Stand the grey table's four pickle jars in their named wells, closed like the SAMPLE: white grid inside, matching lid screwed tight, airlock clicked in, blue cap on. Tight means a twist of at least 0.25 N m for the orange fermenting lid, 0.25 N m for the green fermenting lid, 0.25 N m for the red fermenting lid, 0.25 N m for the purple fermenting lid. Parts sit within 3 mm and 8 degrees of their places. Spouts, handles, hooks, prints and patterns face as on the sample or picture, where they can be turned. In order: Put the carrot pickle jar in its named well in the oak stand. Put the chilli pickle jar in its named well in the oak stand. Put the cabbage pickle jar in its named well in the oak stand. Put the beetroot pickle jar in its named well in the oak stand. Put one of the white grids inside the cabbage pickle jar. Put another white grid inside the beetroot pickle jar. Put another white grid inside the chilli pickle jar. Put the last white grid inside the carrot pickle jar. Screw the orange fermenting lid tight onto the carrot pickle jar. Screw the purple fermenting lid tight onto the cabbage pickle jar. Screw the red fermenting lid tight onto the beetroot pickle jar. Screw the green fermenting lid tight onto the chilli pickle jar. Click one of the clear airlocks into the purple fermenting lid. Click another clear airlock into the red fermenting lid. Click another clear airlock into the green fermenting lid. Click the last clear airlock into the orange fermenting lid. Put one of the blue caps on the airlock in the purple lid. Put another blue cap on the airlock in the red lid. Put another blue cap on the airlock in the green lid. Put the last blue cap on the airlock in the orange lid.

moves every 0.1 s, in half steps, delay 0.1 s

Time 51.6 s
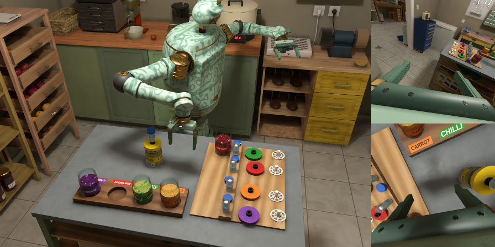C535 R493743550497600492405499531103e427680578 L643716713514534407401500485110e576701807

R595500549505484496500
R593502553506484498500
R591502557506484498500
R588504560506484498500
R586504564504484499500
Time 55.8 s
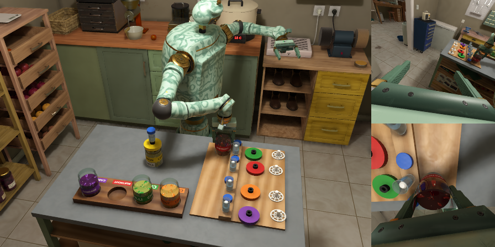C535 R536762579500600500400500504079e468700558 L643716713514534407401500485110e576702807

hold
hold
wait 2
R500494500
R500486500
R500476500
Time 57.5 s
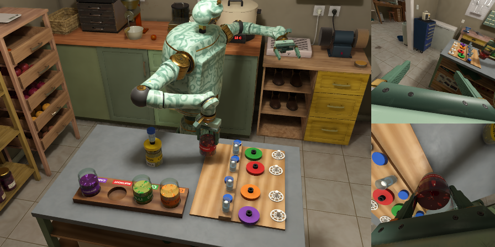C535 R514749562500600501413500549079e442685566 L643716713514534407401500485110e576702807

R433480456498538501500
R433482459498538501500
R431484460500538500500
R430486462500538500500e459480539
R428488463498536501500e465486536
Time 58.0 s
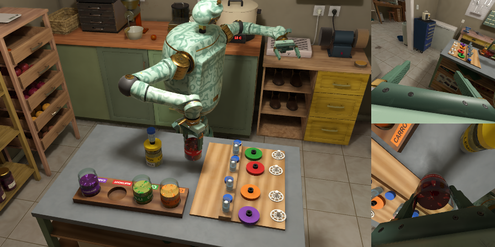C535 R494746550501600501438500578079e429678576 L643716713514534407401500485110e576702807

R428490466498536501500
R428490469498538501500
R425492468498538501500
R423494470498538501500
R425496471500538500500e478492531
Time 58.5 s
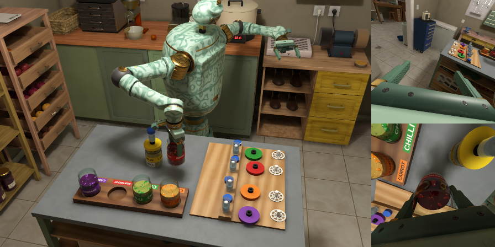C535 R474745542500600500468500595079e421673586 L643716713514534407401500485110e576702807

R426498470500536500500
R425500468500536500500
R424500467498538501500
R427500467498538501500
R429502467498538501500
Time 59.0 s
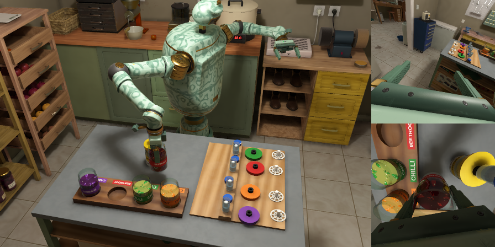C535 R455747533501600500502500600079e418672591 L643716713514534407401500485110e576702807

R431506466498538501500e497504503
R431508466498538501500e499510496
R430508465500538500500
R431508463500536500500
R431510463498536501500
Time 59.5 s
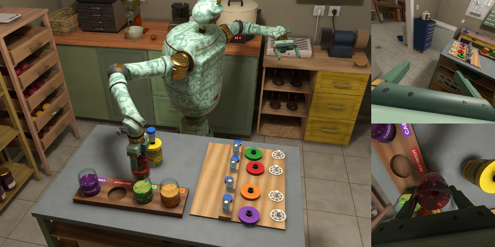C535 R436750523501600500536499593079e418673590 L643716713514534407401500485110e576701807

R435508465498534501500
R449506472498528501500
R466502481500520503500
R485498491
R496494498500502500500
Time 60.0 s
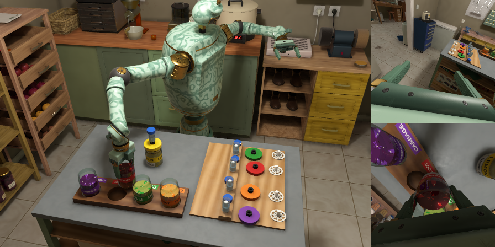C535 R427752517500600500553500585079e420675586 L643716713514534407401500485110e576701807

hold
hold
hold
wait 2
R503494503
hold
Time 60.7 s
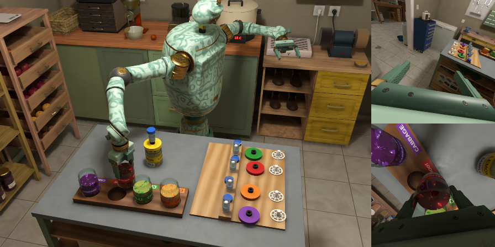C535 R427752517500600500553500585079e420675586 L643716713514534407401500485110e576701807

hold
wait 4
R491496492
R482498481
R467500465499500498500
R458502455
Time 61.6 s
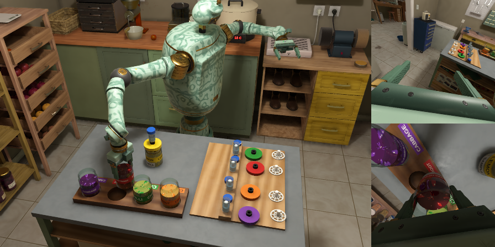C535 R424752515501600500553500585079e422678583 L643716713514534407401500485110e576701807

R463504461499500498500
R476506473499500498500
R486508486
R491510495
R496512498
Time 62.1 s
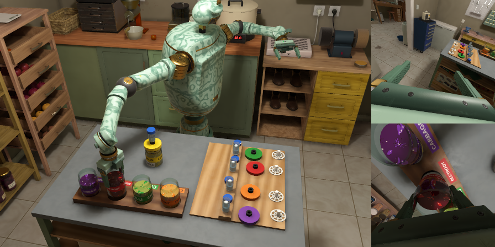C535 R417756507502600499553499585079e428683576 L643716713514534407401500485110e576701807

R497514500
R500518500
R500520503
R500520503
R498516501
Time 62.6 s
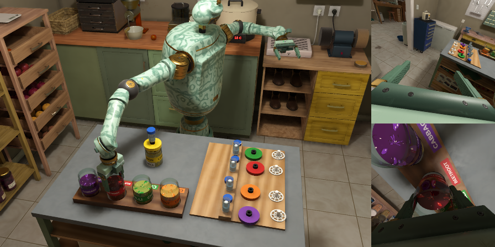C535 R417762507502600499553500585079e430685575 L643716713514534407401500485110e576701807

R500508500
hold
hold
hold
R500502500500500500523
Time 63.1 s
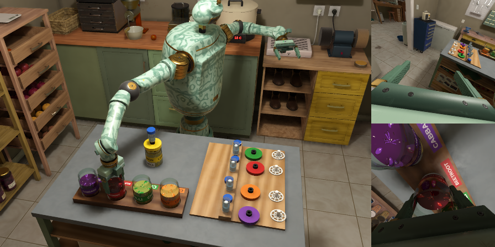C535 R416763507502600499553499585079e431686574 L643716713514534407401500485110e576701807

hold
hold
hold
R498492501
R500478500
